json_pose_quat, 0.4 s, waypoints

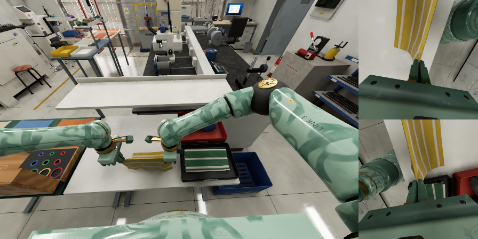R 350 27 157, 0 6 -100, 100 0 0, 3. L 354 249 158, 0 -5 -100, -100 0 0, 3. Base. Head -3 48. Camera 112 -4 687, 67 -3 -74, -5 -100 0
{"right": {"position": [0.350, 0.027, 0.157], "rotation": [0.024, -0.708, -0.706, -0.021], "gripper": 0.003}, "left": {"position": [0.354, 0.249, 0.158], "rotation": [0.016, 0.707, -0.707, 0.020], "gripper": 0.003}, "base": [0.000, 0.000, 0.000], "head": [-0.051, 0.836]}

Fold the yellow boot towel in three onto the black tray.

{"right": {"position": [0.351, 0.016, 0.210], "rotation": [0.032, -0.708, -0.706, -0.026], "gripper": 0.005}, "left": {"position": [0.355, 0.240, 0.211], "rotation": [0.028, 0.707, -0.707, 0.024], "gripper": 0.006}, "head": [-0.054, 0.838]}
